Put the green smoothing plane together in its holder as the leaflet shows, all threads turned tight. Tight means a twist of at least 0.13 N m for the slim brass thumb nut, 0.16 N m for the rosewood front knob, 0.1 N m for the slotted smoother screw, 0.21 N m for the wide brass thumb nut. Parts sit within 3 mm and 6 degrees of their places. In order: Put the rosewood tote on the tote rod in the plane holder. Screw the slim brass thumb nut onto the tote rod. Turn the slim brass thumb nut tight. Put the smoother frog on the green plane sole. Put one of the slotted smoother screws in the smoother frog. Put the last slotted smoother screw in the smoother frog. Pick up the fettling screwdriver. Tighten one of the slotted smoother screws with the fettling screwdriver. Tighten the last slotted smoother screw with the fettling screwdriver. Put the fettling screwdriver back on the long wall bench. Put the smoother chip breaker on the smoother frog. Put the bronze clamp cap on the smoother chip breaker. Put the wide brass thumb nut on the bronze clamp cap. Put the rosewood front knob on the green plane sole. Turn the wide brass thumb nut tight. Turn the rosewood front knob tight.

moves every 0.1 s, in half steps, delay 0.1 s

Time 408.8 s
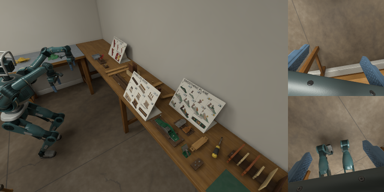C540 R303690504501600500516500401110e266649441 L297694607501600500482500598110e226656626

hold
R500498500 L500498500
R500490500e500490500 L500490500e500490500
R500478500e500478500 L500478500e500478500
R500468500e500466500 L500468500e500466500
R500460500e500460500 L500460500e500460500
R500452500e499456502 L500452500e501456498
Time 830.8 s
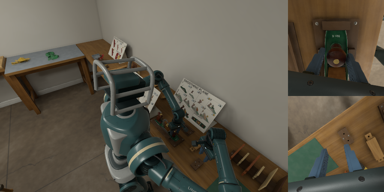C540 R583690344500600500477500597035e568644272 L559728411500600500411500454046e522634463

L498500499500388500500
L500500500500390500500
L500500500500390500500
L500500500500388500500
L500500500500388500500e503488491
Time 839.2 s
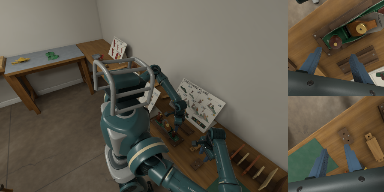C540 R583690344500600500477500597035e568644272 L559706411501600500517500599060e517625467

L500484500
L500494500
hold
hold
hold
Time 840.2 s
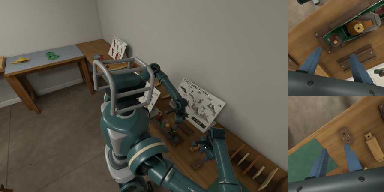C540 R583690344500600500477500597035e568644272 L559703411501600500517500599060e516622467

done
